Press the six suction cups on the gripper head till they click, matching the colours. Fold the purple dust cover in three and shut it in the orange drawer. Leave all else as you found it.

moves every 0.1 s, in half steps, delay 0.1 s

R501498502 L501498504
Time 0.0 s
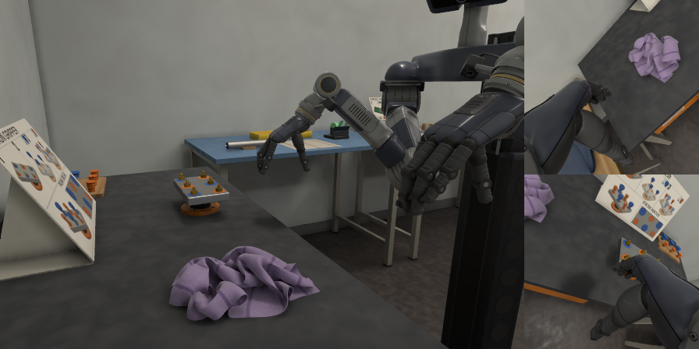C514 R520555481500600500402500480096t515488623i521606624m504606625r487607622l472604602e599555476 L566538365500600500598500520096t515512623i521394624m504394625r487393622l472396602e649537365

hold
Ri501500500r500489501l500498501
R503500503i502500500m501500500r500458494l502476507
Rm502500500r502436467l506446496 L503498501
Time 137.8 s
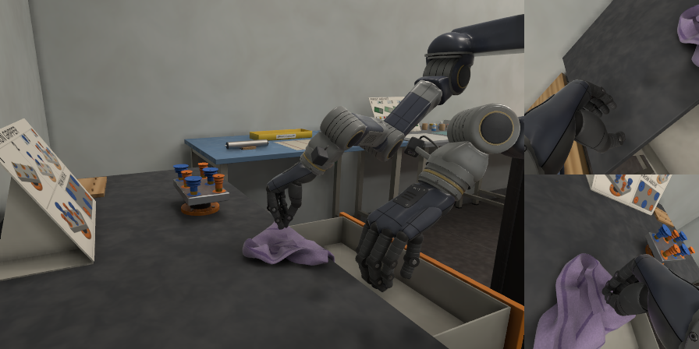C514 R517574435500600500405500530000t514545622i522551625m504548624r488551621l473553609e586538492 L552569372500600500597500524041t515481625i521425626m503425626r488425622l473423609e654531367

R503498509502474499500t500485501i501515501m499516502r500513501l498515501 L494502530499510498500
R504496511501466497500t500473502i501524501m499528503r500522501l498521500 L492502537499512498500
R505496513503464497500t500473502i500520501m500520501r501516500l500515500 L492502541497512497500
R505498513504464499500t500483501i499515500m500514500r501510499l501512499 L491502539497512497500
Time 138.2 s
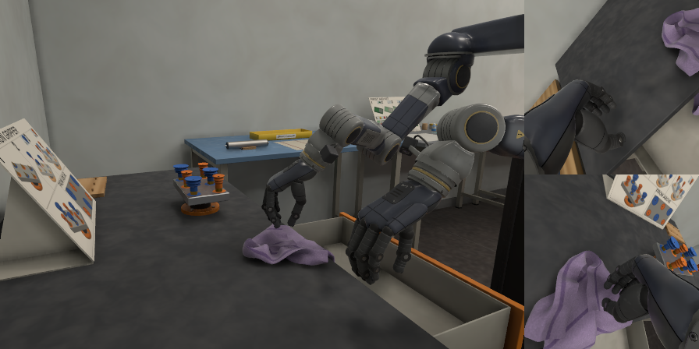C514 R517574437501600502400501509025t514528624i523568627m503568627r487567622l471570610e586541497 L550569379502600499599498517043t515482625i521424626m504424626r487423622l473421609e652531368

R505498513502464499500i499506499m500505499r500507499l502507499 L491502539497514499500
R505498513501464497500i499503499 L491502539499514498500
R505498513503464497500t501500500i499500499m501500499 L491504539499512496500
R504496511504464499500 L490502538497512497500e477490508
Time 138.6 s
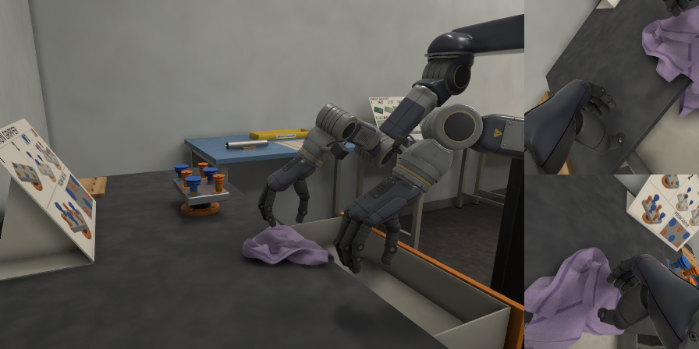C514 R518574440502600505402502481045t514516624i522577626m503577626r488576621l473579609e586545504 L548570387504600497600496507043t515482625i521424626m504424626r487423622l473421609e648531370

R504496511502464499500 L491502539499512498500e477490508
R507498512501464497500 L491502539499512498500
R507498512503464497500 L492502541497514499500
R504496511503464497500e490494521 L491502539497514499500
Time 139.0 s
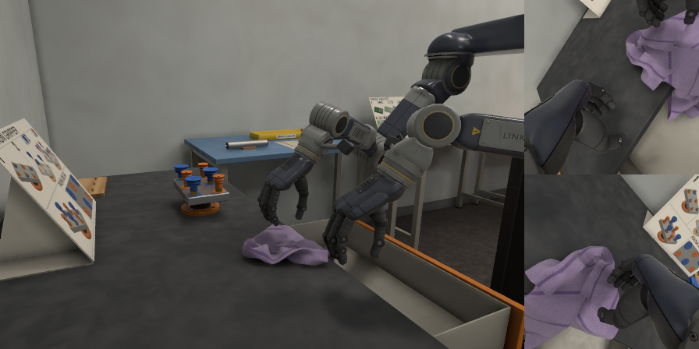C514 R519573442501600507411504455044t515517624i521576625m504576625r487577621l473579609e586547509 L546571395506600495600494498043t515482625i521424626m504424626r487423622l473421609e643529372

R504498511503464497500 L490504538499512496500
R504498511502464499500 L490504538499512496500
R505500509502464499500 L491502539499512498500
R505500509503464497500 L493502539499512498500
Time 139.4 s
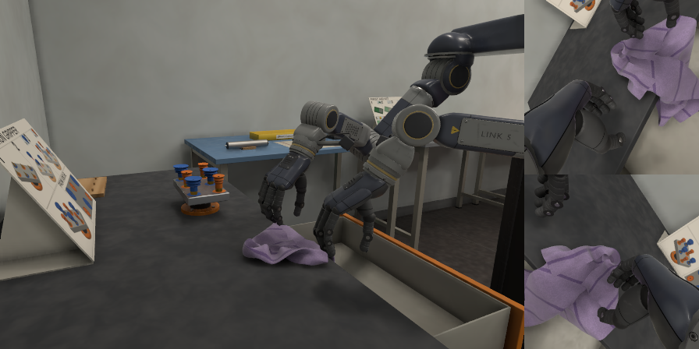C514 R519573444500600510427507432044t515517624i521576625m504576625r487577621l473579609e584547514 L543572404508599493599492488043t515482625i521424626m504424626r487423622l473421609e639528375

R503500509503464497500 L492504537497514499500
R505504509501466497500 L493506534497512499500
R506512511502472499500 L495518532499510498500
R505522513502478499500 L496530525499508498500e487502516
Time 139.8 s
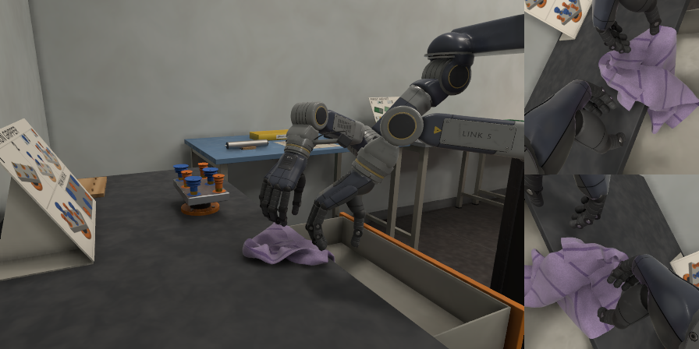C514 R520574446499599512447509416044t515517624i521576625m504576625r487577621l473579609e583545515 L541574411508599491597490479043t515482625i521424626m504424626r487423622l473421609e634528379

R505532509 L498538513
R505538502 L500538506
R503534501500500500500 L503534501
R502522499 L504524499
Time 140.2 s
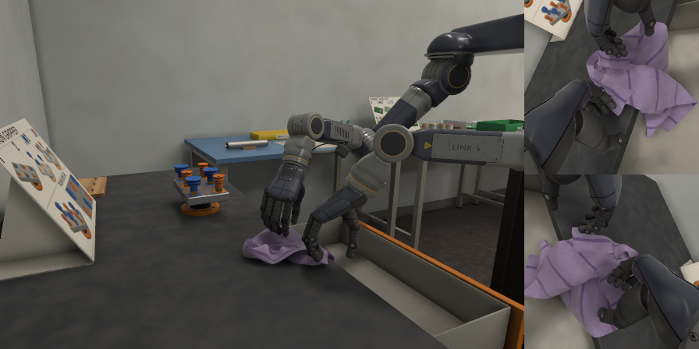C514 R521582447499599512453510412044t515517624i521576625m504576625r487577621l473579609e585547517 L540582414509599491597489476043t515482625i521424626m504424626r488423622l473421609e633530382

R502510499 L504510499
hold
L503500501
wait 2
Li500499500
